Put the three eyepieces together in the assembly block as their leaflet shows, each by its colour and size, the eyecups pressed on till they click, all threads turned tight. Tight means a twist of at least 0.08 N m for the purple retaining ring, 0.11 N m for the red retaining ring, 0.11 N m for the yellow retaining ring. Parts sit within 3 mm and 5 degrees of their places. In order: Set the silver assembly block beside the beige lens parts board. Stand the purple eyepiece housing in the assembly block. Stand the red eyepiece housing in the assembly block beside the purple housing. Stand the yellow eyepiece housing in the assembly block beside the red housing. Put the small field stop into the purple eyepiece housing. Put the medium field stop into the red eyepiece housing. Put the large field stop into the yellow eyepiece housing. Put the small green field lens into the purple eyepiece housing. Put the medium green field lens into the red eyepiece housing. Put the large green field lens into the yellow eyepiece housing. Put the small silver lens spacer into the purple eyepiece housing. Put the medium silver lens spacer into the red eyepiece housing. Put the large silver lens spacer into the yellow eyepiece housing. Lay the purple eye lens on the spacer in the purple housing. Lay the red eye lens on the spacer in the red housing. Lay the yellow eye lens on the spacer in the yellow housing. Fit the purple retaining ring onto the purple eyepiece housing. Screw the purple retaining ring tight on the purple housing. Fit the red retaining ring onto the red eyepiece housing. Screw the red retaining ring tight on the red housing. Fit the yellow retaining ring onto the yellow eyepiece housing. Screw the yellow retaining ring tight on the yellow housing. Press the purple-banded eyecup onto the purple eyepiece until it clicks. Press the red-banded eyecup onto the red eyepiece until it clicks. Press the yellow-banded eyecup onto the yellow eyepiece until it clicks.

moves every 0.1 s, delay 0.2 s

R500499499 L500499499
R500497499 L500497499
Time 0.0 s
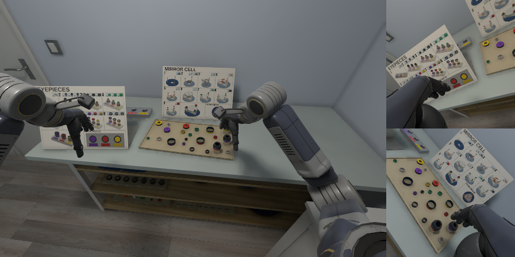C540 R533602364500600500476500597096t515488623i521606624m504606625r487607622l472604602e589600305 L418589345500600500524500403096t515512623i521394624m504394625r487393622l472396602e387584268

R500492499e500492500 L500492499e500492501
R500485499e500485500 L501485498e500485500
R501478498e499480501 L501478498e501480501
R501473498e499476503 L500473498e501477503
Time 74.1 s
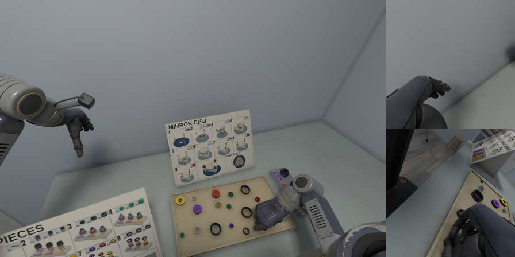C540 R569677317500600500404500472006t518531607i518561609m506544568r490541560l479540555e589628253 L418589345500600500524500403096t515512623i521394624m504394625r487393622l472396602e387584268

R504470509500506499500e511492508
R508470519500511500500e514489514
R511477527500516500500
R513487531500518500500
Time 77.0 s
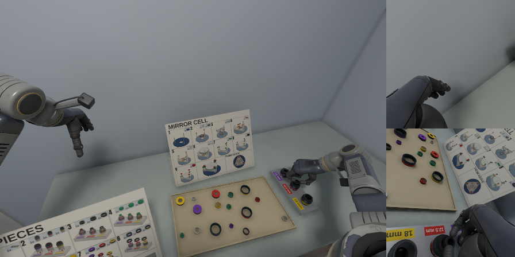C540 R614664358500600501408500540007t517531607i518561609m506544567r490542560l478541554e604604284 L418589345500600500524500403096t515512623i521394624m504394625r487393622l472396602e387584268

R500502499
R499502499
R499502499
R499502499
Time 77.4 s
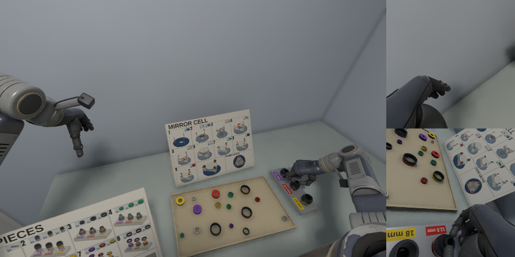C540 R614665358500600501408500540007t517531607i518561609m506544567r490542560l478541554e604604285 L418589345500600500524500403096t515512623i521394624m504394625r487393622l472396602e387584268

hold
hold
Rt500501499m500500501
Ri500499500m500500501
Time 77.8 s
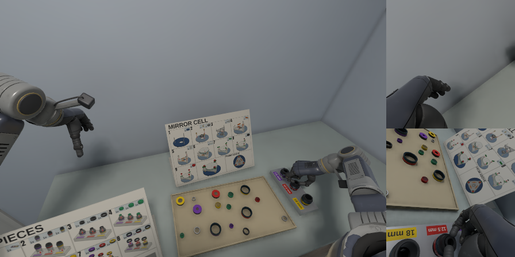C540 R614666358500600500408500540007t517531607i518561609m506544567r490542560l478541554e604605285 L418589345500600500524500403096t515512623i521394624m504394625r487393622l472396602e387584268

Rt500499500i500501500m500500499
Rt500498500i500502500m500500499
Rt500496500i500504500
Rt499495500i499505500
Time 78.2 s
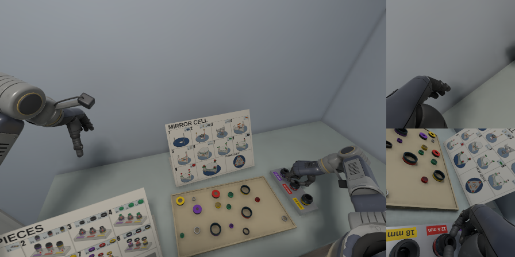C540 R614666358500600501408500540007t517531607i518561608m506544567r490542560l478541554e604605285 L418589345500600500524500403096t515512623i521394624m504394625r487393622l472396602e387584268

Rt500497500i499506500m500499504r500500502l500500502
Rm500499505
Ri500502499m500500506
Ri500500499m500500504r500500502l500500502
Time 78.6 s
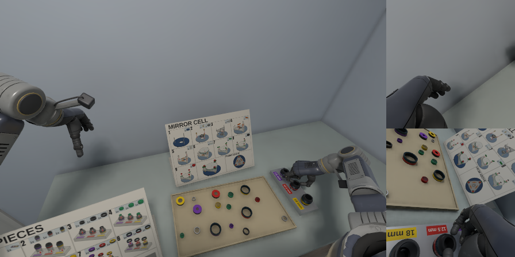C540 R614666358500600500408500540014t517526607i517567608m506544569r490542561l478540555e604605285 L418589345500600500524500403096t515512623i521394624m504394625r487393622l472396602e387584268

hold
Rr500500502
Rl501500501
R499497498t500497499i500503500r500499501
R497488497r500499501l501499501
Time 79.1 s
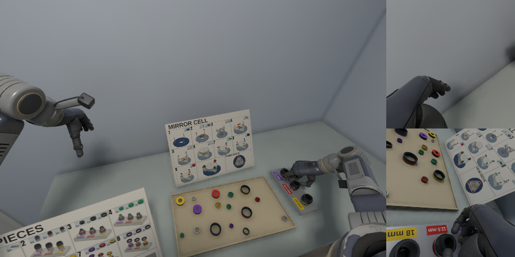C540 R614666358500600501408500540015t517526607i517568607m506543574r490542564l478540558e604605285 L418589345500600500524500403096t515512623i521394624m504394625r487393622l472396602e387584268

R491479496
R476478493500499500500r500499501
R461482490500498500500r500499501l500499501e497516480
R453489487500497500500e493519480
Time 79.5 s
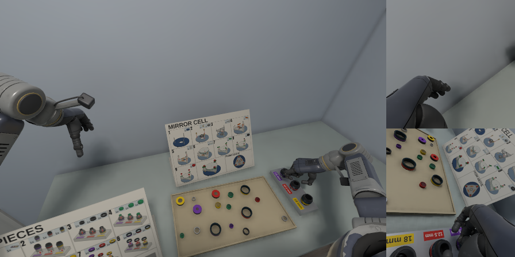C540 R609659357500600501408500540019t517523606i517571608m506543574r490541565l479539559e604607280 L418589345500600500524500403096t515512623i521394624m504394625r487393622l472396602e387584268

R450495486500497500500e489520483
R449498484500495501500e487520485
R450499482500493501500e487518487
R453499477500490501500
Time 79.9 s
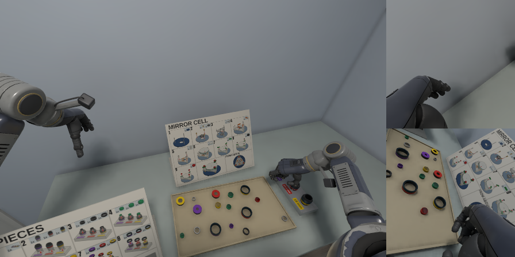C540 R588657351501600501406500534019t517523606i517571608m506543574r490540566l479539560e600616271 L418589345500600500524500403096t515512623i521394624m504394625r487393622l472396602e387584268

R457499471500486500500
R463500468499484500500
R469500467499483500500
R474499468500482501500e494506490
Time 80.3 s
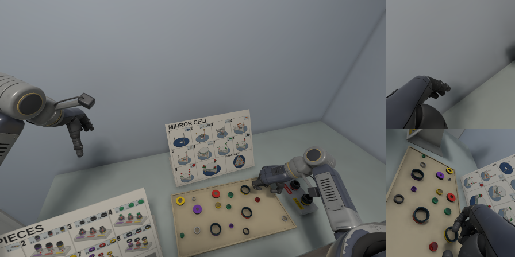C540 R569657339501600501401501516019t517523606i517571608m506543574r490540566l479539560e594623265 L418589345500600500524500403096t515512623i521394624m504394625r487393622l472396602e387584268

R477500468500481501500e496504490
R479502468500481500500
R480505469499482500500
R480511470499483501500
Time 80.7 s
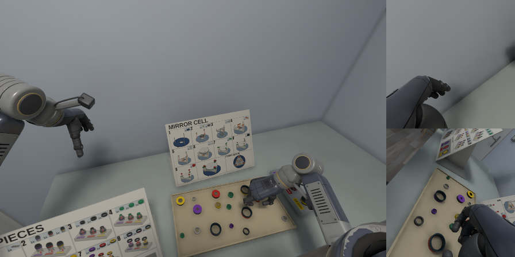C540 R559657325501600501401501487019t517523606i517571608m506543574r490540566l479539560e591626259 L418589345500600500524500403096t515512623i521394624m504394625r487393622l472396602e387584268

R482518473500484500500e496504488
R488524480500489500500e503499490
R494526489499494500500e501500493
R498522495e497502497
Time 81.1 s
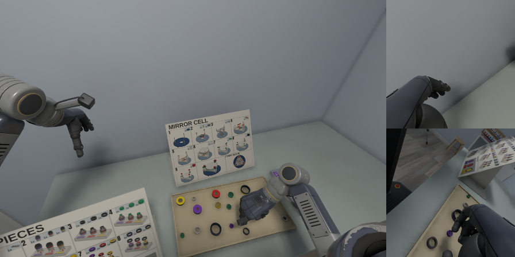C540 R551665314500600501406501466019t517523606i517571608m506543574r490540566l479539560e590628254 L418589345500600500524500403096t515512623i521394624m504394625r487393622l472396602e388584268

R499516498
R500508499
hold
R500500499
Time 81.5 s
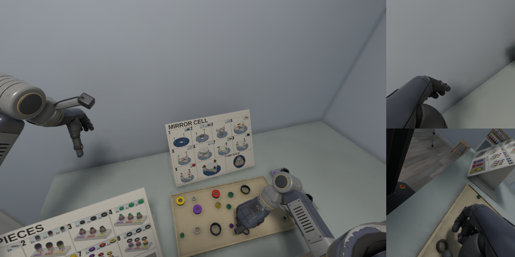C540 R551672313500600500407500464019t517523606i517571608m506543574r490540566l479539560e588629253 L418589345500600500524500403096t515512623i521394624m504394625r487393622l472396602e387584268

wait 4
R501500499
hold
hold
hold
R501506499
R501512499
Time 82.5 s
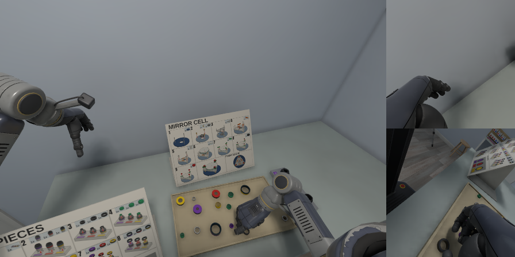C540 R551672313500600500407500464019t517523606i517571608m506543574r490540566l479539560e588629253 L418589345500600500524500403096t515512623i521394624m504394625r487393622l472396602e387584268

R500513499
R500510499
hold
R500501499
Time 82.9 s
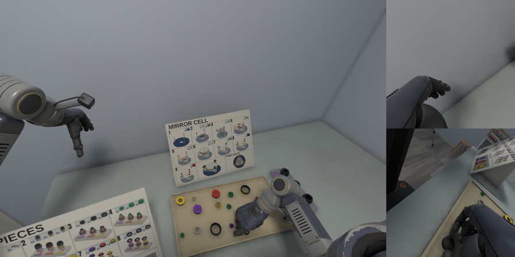C540 R551678313500600500407500464019t517523606i517571608m506543574r490540566l479539560e587629252 L418589345500600500524500403096t515512623i521394624m504394625r487393622l472396602e387584268

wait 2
Rt500504500i500496500
Ri500495500
Ri500495500
Rt500503500i500495500
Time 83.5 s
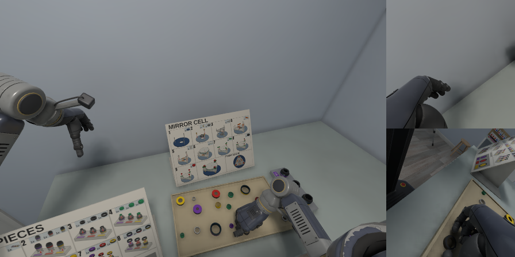C540 R551678313500600500407500464017t517525606i517569608m506543574r490540566l479539560e587630252 L418589345500600500524500403096t515512623i521394624m504394625r487393622l472396602e387584268

Ri500495500
Rt500502500i500495500
Rt500502500i500495500
Rt500500499i500499499
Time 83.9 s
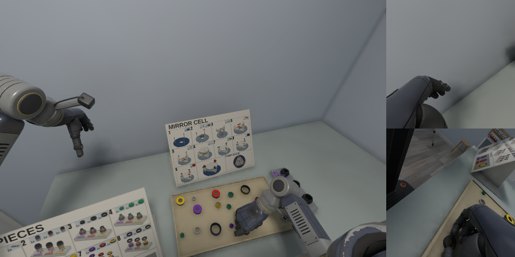C540 R551678313500600500407500464010t517528606i518563608m506543574r490540566l479539560e587629252 L418589345500600500524500403096t515512623i521394624m504394625r487393622l472396602e387584268

Rt501503499i501497498m500500498r500501498l500501498
Rm500500497r500500497l501500497
Rt500504499i501495498m500500497l501501497
Rm500500497r500500497l501501497
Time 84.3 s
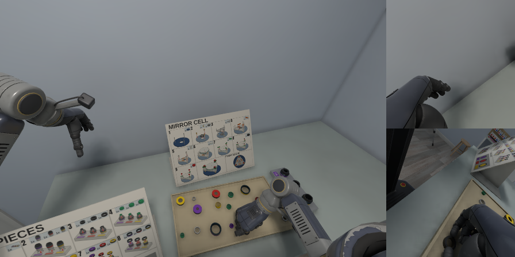C540 R551678313500600500407500464010t518528606i518563608m506543573r490540565l478539559e587629252 L418589345500600500524500403096t515512623i521394624m504394625r487393622l472396602e387584268

Rm500500497r500500497
Rm500500497l500500498
Rm500500497r500500497l500500498
R500499499
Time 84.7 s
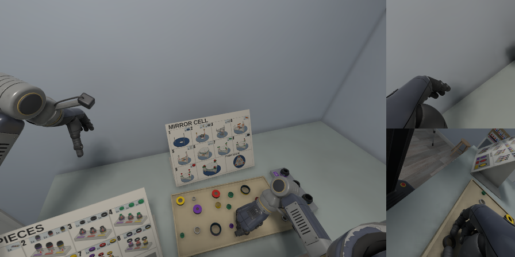C540 R551678313500600500407500464009t518529607i518563608m506543569r490540561l479540555e587629252 L418589345500600500524500403096t515512623i521394624m504394625r487393622l472396602e387584268

R500493499m500500497r500501497l500501498
R501486499
R502478500
R504472501500502501500m500501498r499501499l500501499
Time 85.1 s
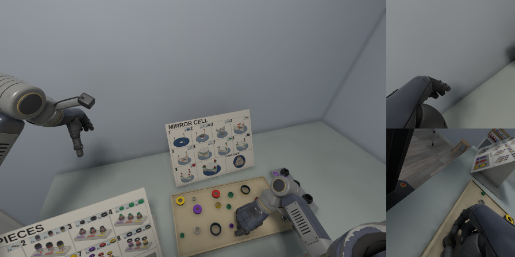C540 R551676313500600500407500464009t518529607i518563608m506543566r490541558l479541553e587629252 L418589345500600500524500403096t515512623i521394624m504394625r487393622l472396602e387584268

R514469505500505501500
R526471509500509500500
R537481514500514500500
R545491518500517500500e515488502
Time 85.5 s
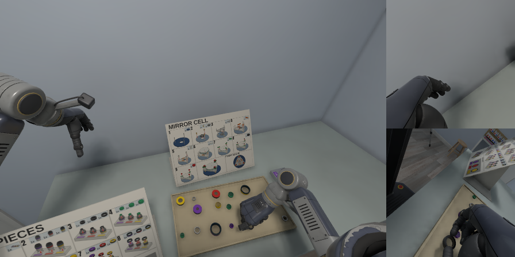C540 R556664315500600500405500469010t518529607i518563608m506544563r490542557l478542552e592627254 L418589345500600500524500403096t515512623i521394624m504394625r487393622l472396602e387584268

R549497519500518500500e516488503
R550499519500518500500e514489504
R549500518500518500500e512489506
R548500519501518499500e512488507
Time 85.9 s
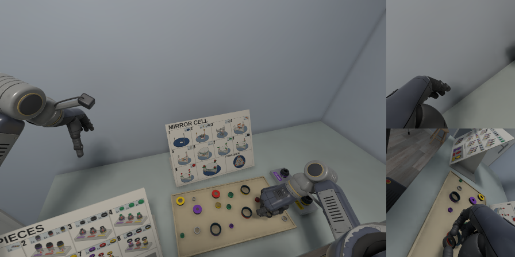C540 R575660324499600500400499494010t518529607i518563608m506544563r490542557l478542552e598622255 L418589345500600500524500403096t515512623i521394624m504394625r487393622l472396602e387584268

R548500519501518499500e513487509
R548499518500518499500
R546499517500517499500
R542500516501515499500
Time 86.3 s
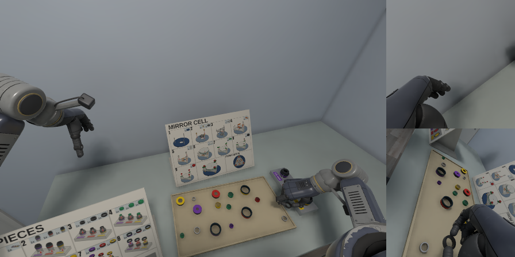C540 R597660332500600500402500522010t518529607i518563608m506544563r490542557l478542552e603616259 L418589345500600500524500403096t515512623i521394624m504394625r487393622l472396602e387584268

R536502514501513500500
R529503511500511500500
R519505507500507499500
R510507503500504499500
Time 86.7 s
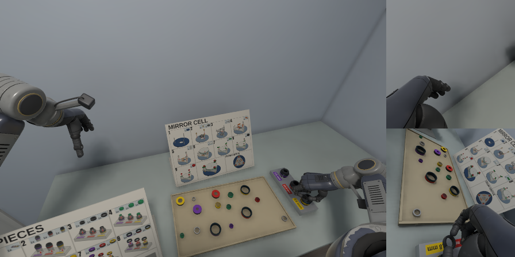C540 R614661340499600500410499543010t518529607i518563608m506544563r490542557l478542552e606611265 L418589345500600500524500403096t515512623i521394624m504394625r487393622l472396602e387584268

R504504500501502499500
R501501499
hold
R499499499
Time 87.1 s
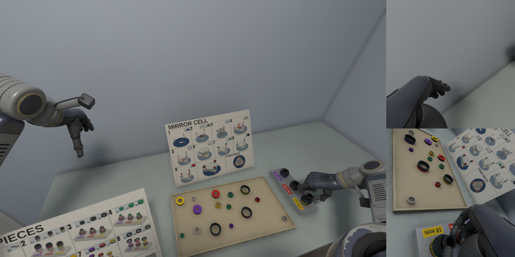C540 R619663341500600500412500548010t518529607i518563608m506544563r490542557l478542552e606611266 L418589345500600500524500403096t515512623i521394624m504394625r487393622l472396602e387584268

hold
hold
R499499499
R498498499
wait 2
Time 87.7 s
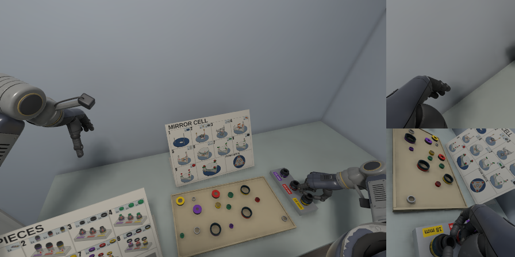C540 R619663341500600501412500548010t518529607i518563608m506544563r490542557l478542552e606611266 L418589345500600500524500403096t515512623i521394624m504394625r487393622l472396602e387584268

hold
R500501499t500504497r500501499
R500503498
R499504498
R499503499
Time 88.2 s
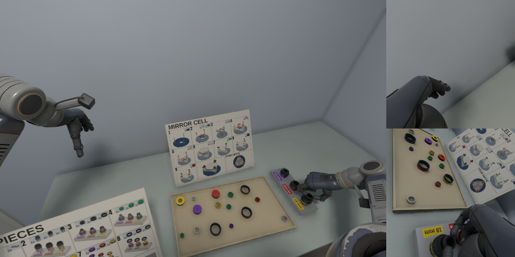C540 R619664341500600500412500548010t518529607i518563608m506544563r490542556l478542552e606611266 L418589345500600500524500403096t515512623i521394624m504394625r487393622l472396602e387584268

R500502499
R500502499
hold
hold
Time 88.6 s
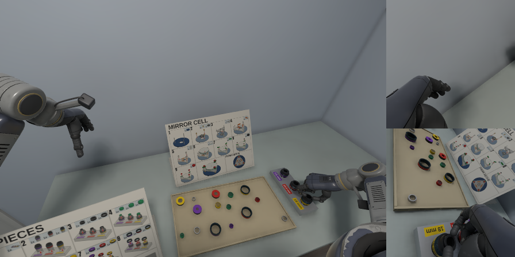C540 R619666341500600501412500548010t518529607i518563608m506544563r490542556l478542552e606612266 L418589345500600500524500403096t515512623i521394624m504394625r487393622l472396602e387584268

hold
Rt499502499i500497499
Rt500501500i500499500
Rt500498500i500501500
Rt500497500i500503500
